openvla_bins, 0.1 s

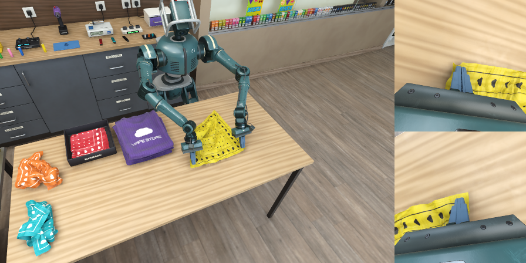R -21 171 1336, 10 93 35, -96 18 -21, 0. L 274 86 1444, 14 92 36, -90 26 -34, 0. Base. Camera 1102, 6 -69 -72

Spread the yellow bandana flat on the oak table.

128 128 127 128 129 128 49 128 127 128 128 128 128 49 128 128 128
